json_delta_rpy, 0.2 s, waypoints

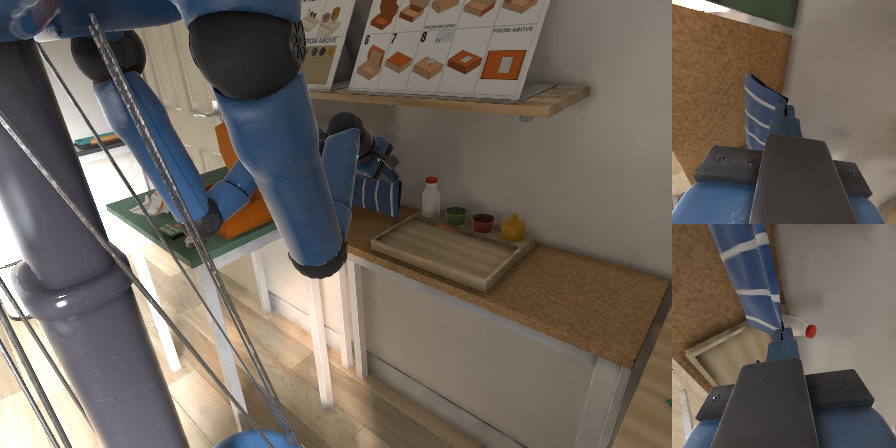R 605 26 160, 70 0 -71, 71 0 70, 2. L 603 242 159, 71 0 -71, 71 0 71, 2. Base. Camera -181 -608 526, 61 66 -44, 71 -70 -8

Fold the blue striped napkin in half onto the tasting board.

{"right": {"position": {"x": 1.0, "y": -43.3, "z": 1.1}, "rotation": {"roll": 0.1, "pitch": -0.1, "yaw": 0.0}, "grip": 0.05}, "left": {"position": {"x": 0.0, "y": -43.2, "z": 0.8}, "rotation": {"roll": 0.1, "pitch": 0.0, "yaw": 0.0}, "grip": 0.05}, "base": {"forward": 0.1, "left": 0.0, "turn_left": 0.0}}
